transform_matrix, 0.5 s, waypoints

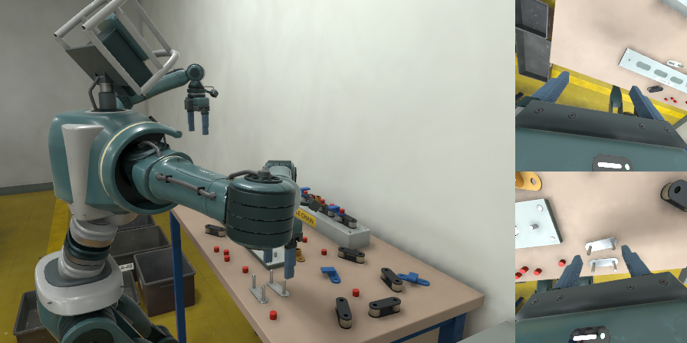R 290 -314 912, 0 0 -100, -3 -100 0, 71. L 421 365 1130, 0 0 -100, 0 -100 0, 110. Base. Camera -164 -907 1316, 54 80 -25, 83 -56 0
right matrix: 0.999 -0.034 0.004 0.290 -0.034 -0.999 0.004 -0.314 0.004 -0.004 -1.000 0.912; gripper: 0.071
left matrix: 1.000 0.002 0.000 0.421 0.002 -1.000 -0.002 0.365 0.000 0.002 -1.000 1.130; gripper: 0.110
base: 0.000 0.000 0.000

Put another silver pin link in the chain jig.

right matrix: 0.999 -0.035 -0.003 0.291 -0.035 -0.999 0.008 -0.313 -0.003 -0.008 -1.000 0.872
left matrix: 1.000 0.001 0.000 0.421 0.001 -1.000 -0.002 0.365 0.000 0.002 -1.000 1.130
